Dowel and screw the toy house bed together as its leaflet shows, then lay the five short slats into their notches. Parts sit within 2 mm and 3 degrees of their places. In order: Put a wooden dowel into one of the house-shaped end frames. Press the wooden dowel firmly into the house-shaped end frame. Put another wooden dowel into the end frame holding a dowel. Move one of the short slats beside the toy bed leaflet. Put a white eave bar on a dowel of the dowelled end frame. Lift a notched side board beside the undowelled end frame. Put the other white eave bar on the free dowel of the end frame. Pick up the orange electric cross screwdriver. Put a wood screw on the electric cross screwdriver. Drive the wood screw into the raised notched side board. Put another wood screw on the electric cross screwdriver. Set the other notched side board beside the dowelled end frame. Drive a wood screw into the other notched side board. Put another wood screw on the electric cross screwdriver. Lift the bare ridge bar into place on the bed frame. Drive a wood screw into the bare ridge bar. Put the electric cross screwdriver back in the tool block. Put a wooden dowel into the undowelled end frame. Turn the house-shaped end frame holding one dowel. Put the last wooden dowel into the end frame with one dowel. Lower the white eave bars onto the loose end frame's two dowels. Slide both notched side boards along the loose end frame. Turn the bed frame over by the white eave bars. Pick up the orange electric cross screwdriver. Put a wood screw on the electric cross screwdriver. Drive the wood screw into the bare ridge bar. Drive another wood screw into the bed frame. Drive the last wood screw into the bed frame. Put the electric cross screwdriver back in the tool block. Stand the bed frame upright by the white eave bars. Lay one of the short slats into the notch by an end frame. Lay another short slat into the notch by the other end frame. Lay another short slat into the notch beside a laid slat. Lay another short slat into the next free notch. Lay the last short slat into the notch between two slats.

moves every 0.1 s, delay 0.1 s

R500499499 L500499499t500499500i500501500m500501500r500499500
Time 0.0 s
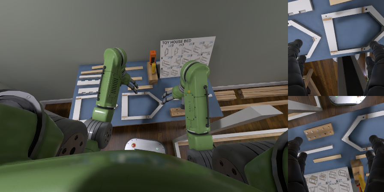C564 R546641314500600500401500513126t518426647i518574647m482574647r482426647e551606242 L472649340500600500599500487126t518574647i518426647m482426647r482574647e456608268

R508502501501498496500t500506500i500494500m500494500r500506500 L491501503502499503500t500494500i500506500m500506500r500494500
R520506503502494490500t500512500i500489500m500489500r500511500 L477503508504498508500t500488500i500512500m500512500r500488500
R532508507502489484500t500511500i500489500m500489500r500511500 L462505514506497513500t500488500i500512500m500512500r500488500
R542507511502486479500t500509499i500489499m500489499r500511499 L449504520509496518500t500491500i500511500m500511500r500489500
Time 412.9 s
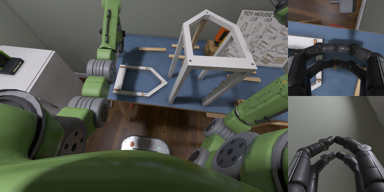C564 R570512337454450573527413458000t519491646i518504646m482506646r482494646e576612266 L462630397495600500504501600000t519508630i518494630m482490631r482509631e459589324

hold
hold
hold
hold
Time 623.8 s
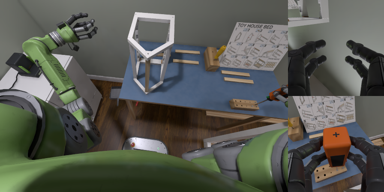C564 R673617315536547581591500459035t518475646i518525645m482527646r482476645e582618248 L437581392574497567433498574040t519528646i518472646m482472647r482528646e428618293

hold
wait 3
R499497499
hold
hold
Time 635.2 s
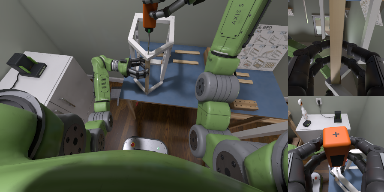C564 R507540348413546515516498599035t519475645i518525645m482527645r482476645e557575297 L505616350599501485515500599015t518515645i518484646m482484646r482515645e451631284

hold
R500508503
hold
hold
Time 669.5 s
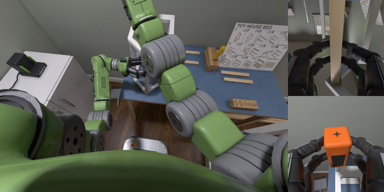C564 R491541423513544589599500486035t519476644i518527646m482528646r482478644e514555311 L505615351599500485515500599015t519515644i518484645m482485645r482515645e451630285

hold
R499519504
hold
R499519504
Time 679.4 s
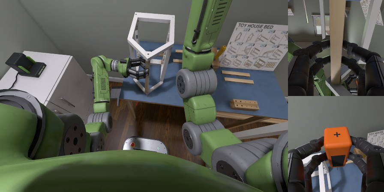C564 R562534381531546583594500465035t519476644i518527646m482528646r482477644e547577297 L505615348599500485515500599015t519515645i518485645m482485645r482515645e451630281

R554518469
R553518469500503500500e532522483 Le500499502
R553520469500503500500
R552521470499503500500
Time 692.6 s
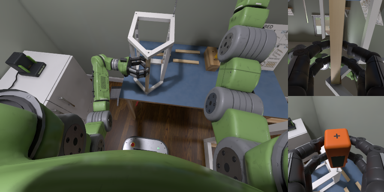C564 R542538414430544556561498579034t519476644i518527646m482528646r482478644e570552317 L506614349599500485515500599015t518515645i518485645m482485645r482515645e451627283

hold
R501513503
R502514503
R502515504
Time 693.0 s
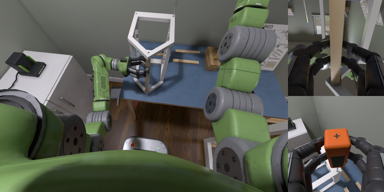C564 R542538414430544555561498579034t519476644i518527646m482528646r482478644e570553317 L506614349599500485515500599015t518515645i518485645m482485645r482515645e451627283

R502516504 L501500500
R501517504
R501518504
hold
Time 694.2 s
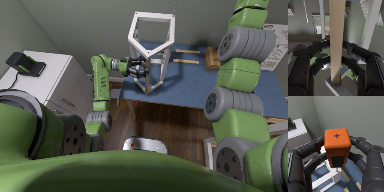C564 R542539415429544555561499579034t519477644i518527646m482528646r482478644e571553318 L506614349599500485515500599015t518515645i518485645m482485645r482515645e451627284

hold
hold
R502518504
hold
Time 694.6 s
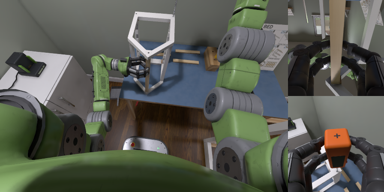C564 R542540415429544555561499579034t519477644i518527646m482528646r482478644e571553318 L506614349599500485515500599015t518515645i518485645m482485645r482515645e451627284

R502518504
hold
hold
R501518504498502499500
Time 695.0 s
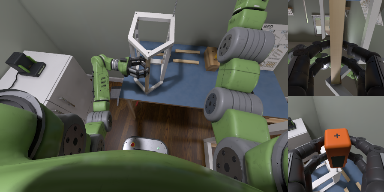C564 R542540415429544555561499579034t519477644i518527646m482528646r482478644e571554318 L506614349599500485515500599015t518515645i518485645m482485645r482515645e451627284

hold
R502518504
hold
R502515503 L501500500
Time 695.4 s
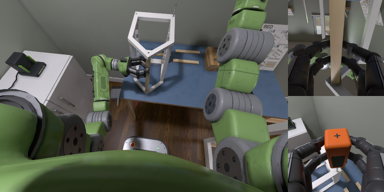C564 R542540415429544555561498579034t519477644i518527646m482528646r482478644e571554318 L506614350599500485515500599015t518515645i518485645m482485645r482515645e451627284

R501512502 L501500499
R501509501
R501507501 L501499499
R501506501
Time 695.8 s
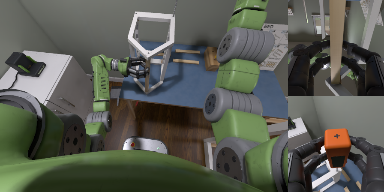C564 R542540414430545555561499579034t519477644i518527646m482528646r482478644e570554317 L506614349599500486514500599015t518515645i518485645m482485645r482515645e451627282

hold
hold
R501508500
R501511501
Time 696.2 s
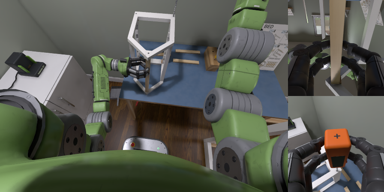C564 R542540414430545555561499579034t519477644i518527646m482528646r482478644e570554316 L506614348599500486514500599015t518515645i518485645m482485645r482515645e451627282

R501513501
R502515502 L501499500
R502517503
R502518504 L501499501
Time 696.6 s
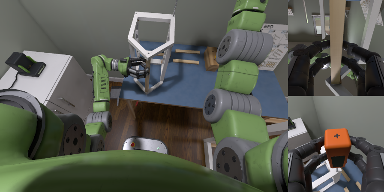C564 R542540414429544555561498579034t519477644i518527646m482528646r482478644e570555317 L506614349599500486514500599015t518515645i518485645m482485645r482516645e451627283

R502519504
hold
hold
hold
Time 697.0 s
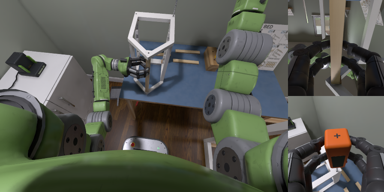C564 R542541414429544555561498579034t519477644i518527646m482528646r482478644e571555317 L506614349599500486514500599015t518515645i518485645m482485645r482516645e451627283

R502519504
hold
hold
hold
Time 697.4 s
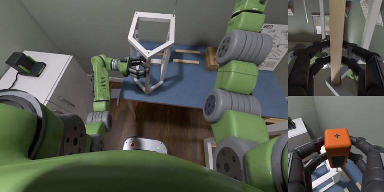C564 R542541414429544555561498579034t519477644i518527646m482528646r482478644e571555317 L506614349599500486514500599015t518515645i518485645m482485645r482515645e451627283

R502519505
hold
hold
hold
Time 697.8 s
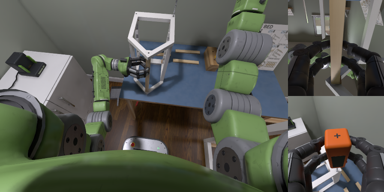C564 R542541414429544555561498580034t519477644i518527646m482528646r482478643e571555317 L506614349599500486514500599015t518515645i518485645m482485645r482516645e451627283

R501519504
hold
hold
R502519504
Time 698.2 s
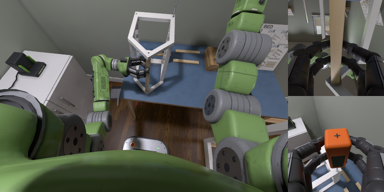C564 R542541414429544555561498579034t519477644i518527646m482528646r482478643e571555317 L506614349599500486514500599015t518515645i518485645m482485645r482516645e451627283

hold
hold
hold
hold
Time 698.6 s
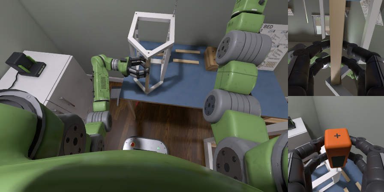C564 R542542414429544555561498580034t519477644i518527646m482528646r482478643e571556317 L506614349599500486514500599015t518515645i518485645m482485645r482515645e451627283

R502519504
R502520505
R503521505
R503522505
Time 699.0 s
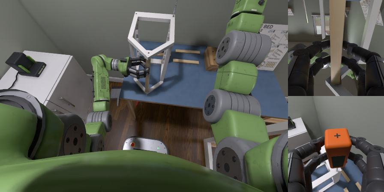C564 R542542415429544555560498580034t519477644i518527646m482528646r482478643e571556317 L506614349599500486514500599015t518515645i518485645m482485645r482516645e451627283

R503523505
R502523506 L501500501
R502523506
hold
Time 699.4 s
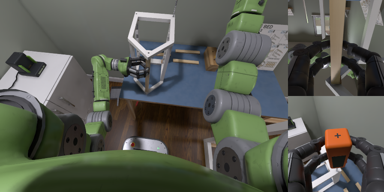C564 R542542415429543555560498580034t519477644i518528646m482528646r482478643e571556318 L506614350599500485515500599015t519515645i518485645m482485645r482516645e451627284

R503524506 Lt501465478i499549459m499550456r499452464
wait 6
R502525506
hold
hold
hold
hold
R503526506
hold
hold
hold
R502521506 L502500500
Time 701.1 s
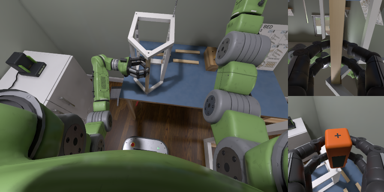C564 R542542415429543555560497580034t519477644i518528646m482529646r482478643e571556318 L506614350599500486514499599015t520515645i518485645m482485645r482516645e451627284

R502517505 L501500499
R502513504 L501500498
R501508502 L501500497
R501504500 L501499496
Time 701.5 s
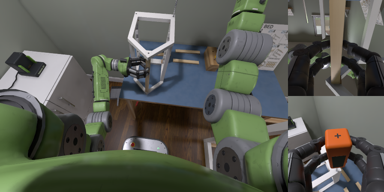C564 R542542414429544555560498580034t519477644i518528646m482529646r482478643e571555317 L506614349599500486514500599015t520515645i518485645m482485645r482516645e451627282

R501500498 Lt499473485i500541472m500542470r500461476
R501496498e499501502 L500499495t500490496i500516493m500517493r500485494
R500492498 Lt500501500i500500501m500500501r500500501
R500486497 L500499497i500499500m500499500r500501500
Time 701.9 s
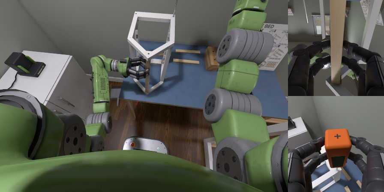C564 R542541414430546555562500579034t519477644i518527646m482528646r482478644e570554316 L505614347599500486514500599017t519517645i518484646m482484646r482517645e451628280

R500483496 Lt500501500i500498500m500498500
R499488497 L500500498t500501499i500498499m500499499r500501499
Lt500505500i500493500m500493500r500505500
R500499498 Lt499511500i500490500m500489500r500510500
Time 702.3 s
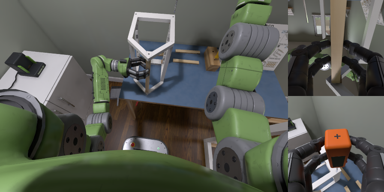C564 R542536414430546555562500578034t519477644i518527646m482528646r482478644e570551316 L506613347599500485515500599022t519520645i518482646m482482646r482520645e451628280

Lt499511502i500491501m500490501r500510501
Lt499505502i500494501r500506501
Lt500501501
L499500499i500498500
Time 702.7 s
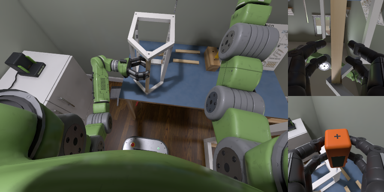C564 R542537414430546555562500578034t519477644i518527646m482528646r482478644e570551316 L506614347599500485515500599041t518530647i518473647m482472647r482529646e451628280

L498501499m500499500
hold
hold
hold
R502487498500505500500 L487499500
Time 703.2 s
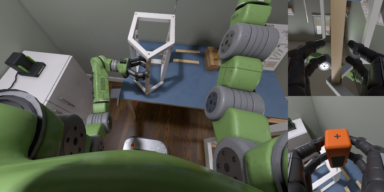C564 R542537414430546555562500578034t519477644i518527646m482528646r482478644e570551316 L505614347599500485515500599042t519529647i518471646m482471647r482529647e451628280

R506477498500511500500 L474499502
R521487499500516500500 L468499503
R538505502500520500500 L470499502
R549520504500519500500 L482500501
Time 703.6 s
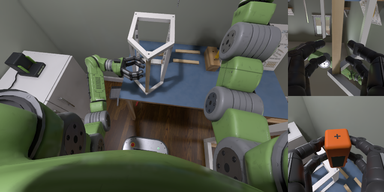C564 R546531414439546565573500569034t519477644i518527646m482528646r482478644e570551315 L496614348599500486514500599042t519529647i518471646m482471647r482529647e448627282

R551527505501515500500
R550531505501513500500
R548532504500512500500
R547532504500511499500
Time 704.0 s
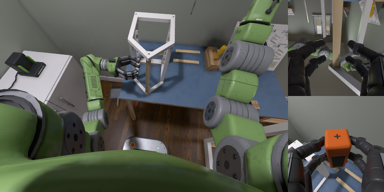C564 R571544417458545579588500547034t519477644i518527646m482528646r482478644e577565310 L492614349599500485515500599042t519529647i518471646m482471647r482529647e446626283

R546533504500511499500
R545533504500511500500
R545534504500510500500
R545534504501510499500
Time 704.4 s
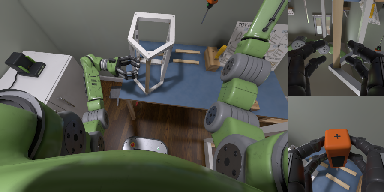C564 R592559420471546584595500532034t519477644i518527646m482528646r482478644e583573308 L492614349599500485515500599042t519529647i518471646m482471647r482529647e447626283

R545536504501511499500
R544535505501511500500
R543535505500511500500
R542536504500512500500 L499499499
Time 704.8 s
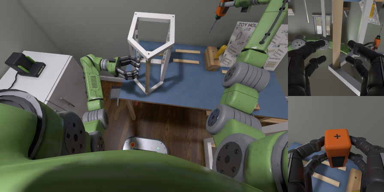C564 R609573422483546587598499519034t519477644i518527646m482528646r482478644e587578306 L492614349599500485515500599042t519529647i518471646m482471647r482529647e446626283

R541537504501513500500i500446464m500446465r500549467
R538539504501514499500
R535539503500515499500
R525538502500516499500e500504501 Le500504502
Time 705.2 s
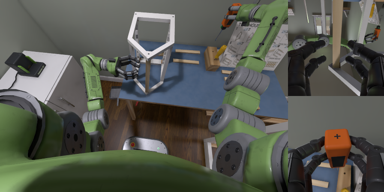C564 R630593425502546589600499498034t519477644i518527646m482528646r482478644e590584305 L492614349599500485515500599042t519529647i518471646m482471647r482529647e446626283

R514535501501517499500
R504530500501512500500
R499523499
R498511499
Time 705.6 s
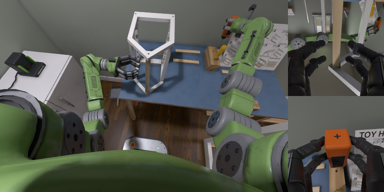C564 R637608426518545587598499480034t519477644i518527646m482528646r482478644e587588304 L492614349599500485515500599042t519529647i518471646m482471647r482529647e446627284

R498503498
hold
hold
hold
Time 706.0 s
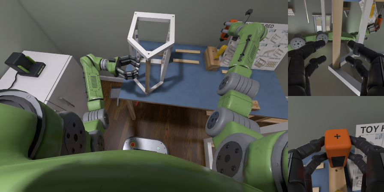C564 R637610426519545587598499479034t519477644i518527646m482528646r482478644e587589304 L492614349599500485515500599042t519529647i518471646m482471647r482529647e446627284

hold
R498497499
R498497499 L498499499
R498497499
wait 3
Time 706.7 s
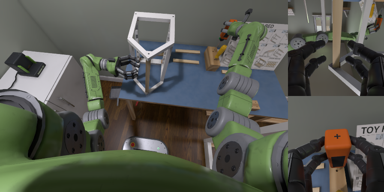C564 R637610426519545587598499479034t519477644i518527646m482528646r482478644e587588304 L491614349599500485515500599042t519529647i518471646m482471647r482529647e446627284

R499501499
R498504499
R498506499
R499507499r500549466
R499510498
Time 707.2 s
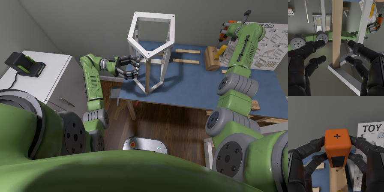C564 R636613427519545587598499479034t519477644i518527646m482528646r482478644e587589304 L491614349599500485515500599042t519529647i518471646m482471647r482529647e446627284

R499512498
R499516498
R499519498
R499520498
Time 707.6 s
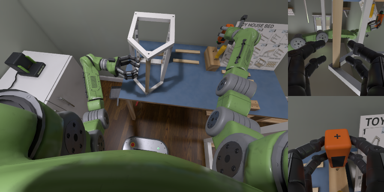C564 R636620427519545587598499480034t519477644i518527646m482528646r482478644e587592304 L491614349599500485515500599042t519529647i518471646m482471647r482529647e446627284

R499518498
R499514498
R499508498
R499502498 L499499498
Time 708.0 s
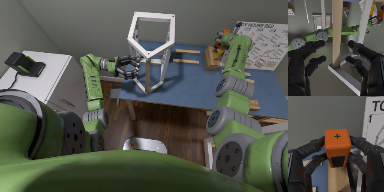C564 R636627427518545587598499480034t519477644i518527646m482528646r482478644e587593304 L491614349599500485515500599042t519529647i518471646m482471647r482529647e446627284

hold
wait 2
R499498498t500520493i500468488m500468488r500529487
Rt499500500i500499500m500499500r500501500
R499498498t500499500i500501500m500501500r500500501
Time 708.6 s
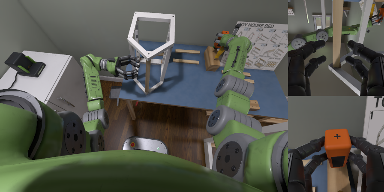C564 R637628427519545587598499479035t519477644i518528646m482528646r482478644e587593304 L491614349599500485515500599042t519529647i518471646m482471647r482529647e446627284

Rt500499500i500501500m500501500r500499500
Rt500499500i500501500m500501500r500499500
Rt500498500i500501500m500501500r500499500
Rt500492501i500506500m500506500r500491501
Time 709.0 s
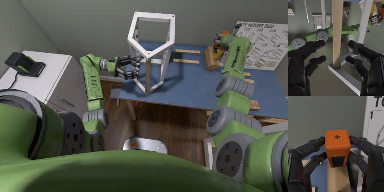C564 R637628427519545587598499479041t519474645i518531647m482531647r482474645e587593304 L491614349599500485515500599042t519529647i518471646m482471647r482529647e446627284

Rt500490501r500488501
Rt500493502m500504500r500491502
Rm500501500r500496501
Rt500499501
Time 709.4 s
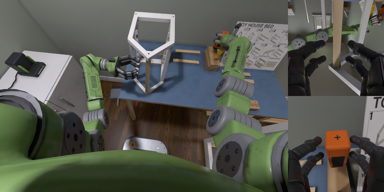C564 R637628427519545587598499479056t519464647i518536647m482536647r482464647e587593304 L491614349599500485515500599042t519529647i518471646m482471647r482529647e446627284

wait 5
R499499498
hold
hold
hold
R497493488 L491488501500493500500
R495487475 L482476503500485500500
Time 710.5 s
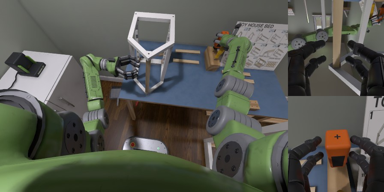C564 R637628426519545587598499479056t519464647i518536647m482536647r482464647e587593304 L491614349599500485515500599042t519529647i518471646m482471647r482529647e446627284

R493481463 L477468502500478500500
R496475460 L475466502501473500500
R515475472500500500500 L475466503501470500500
R535477488 L477467504500470499500
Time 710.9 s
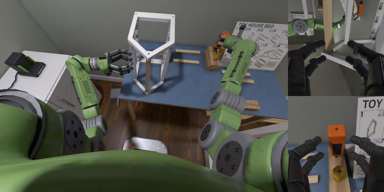C564 R635620412519545587598499479056t519464647i518536647m482536647r482464647e584602292 L481600352598501521479499598042t519529647i518471646m482471647r482529647e447629271

R544481499 L479469505500472499500
R542484503 L480470505500474499500
R536485502 L480471504500478499500
R527486499 L481474503501483499500
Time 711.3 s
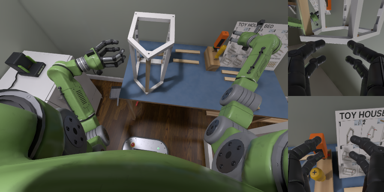C564 R653612412518546587598499480056t519464647i518536647m482536647r482464647e595591296 L471586356581501558442500581042t519529647i518471646m482471647r482529647e449629262

R514490497 L487484501501490499500
L495494499
R499499499
hold
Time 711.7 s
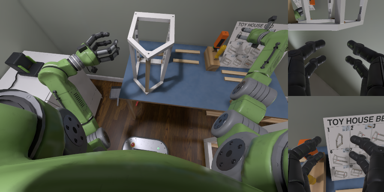C564 R659610411519546587598499480056t519464647i518536647m482536647r482464647e598588297 L467580357574500568432500574042t519529647i518471646m482471647r482529647e450628261

hold
hold
hold
L499500499
hold
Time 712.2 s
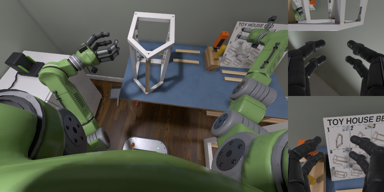C564 R659610411519545587598499479056t519464647i518536647m482536647r482464647e598588297 L467581357574500568432500574042t519529647i518471646m482471647r482529647e450628261

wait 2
B504500500
B514500500
B525500500
L500502504499500500500 B531500500
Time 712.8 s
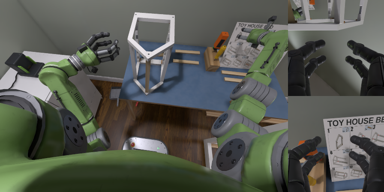C563 R659609412519545587598499479056t519464647i518536647m482536647r482464647e598588301 L467580358574499568432499574042t519529647i518471646m482471647r482529647e450629265

B529500500
B520500500
hold
hold
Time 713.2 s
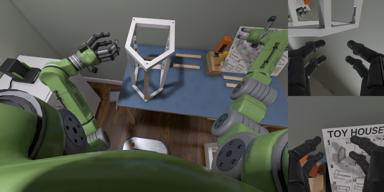C564 R658611410519546587598499479056t519464647i518536647m482536647r482464647e597588294 L467582356574501568432501574042t519529647i518471646m482471647r482529647e449628257

hold
hold
hold
hold
